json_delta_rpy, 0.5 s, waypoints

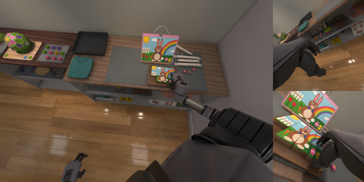R 321 -530 51, 14 -17 -97, 66 -72 22, 60, tips 15 9 124, 24 84 125, 5 84 125, -11 40 65, -27 38 59. L 260 332 96, 0 0 -100, -85 53 0, 60, tips 15 -9 124, 24 -84 126, 5 -84 126, -11 -40 66, -27 -38 59. Base. Head -39 69. Camera 203 -36 828, 28 -23 -93, -63 -77 0

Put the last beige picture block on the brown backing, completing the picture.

{"right": {"position": {"x": 0.3, "y": 1.1, "z": 11.5}, "rotation": {"roll": 0.0, "pitch": -0.1, "yaw": 0.3}, "thumb": {"thumb_x": 0.2, "thumb_y": 0.2, "thumb_z": 0.0}, "index": {"index_x": 0.4, "index_y": 0.2, "index_z": 0.0}, "middle": {"middle_x": 0.0, "middle_y": 0.4, "middle_z": 0.0}, "ring": {"ring_x": 0.0, "ring_y": -0.1, "ring_z": 0.9}, "little": {"little_x": -0.1, "little_y": 0.0, "little_z": 0.2}}, "left": {"position": {"x": -0.1, "y": 0.2, "z": 0.0}, "thumb": {"thumb_x": 0.0, "thumb_y": -0.3, "thumb_z": 0.0}, "index": {"index_x": 0.4, "index_y": -0.1, "index_z": 0.0}, "middle": {"middle_x": 0.0, "middle_y": -0.1, "middle_z": 0.0}, "ring": {"ring_x": -0.2, "ring_y": 0.0, "ring_z": 0.1}, "little": {"little_x": -0.1, "little_y": 0.0, "little_z": 0.1}}, "base": {"forward": 0.1, "left": 0.1, "turn_left": 0.0}}
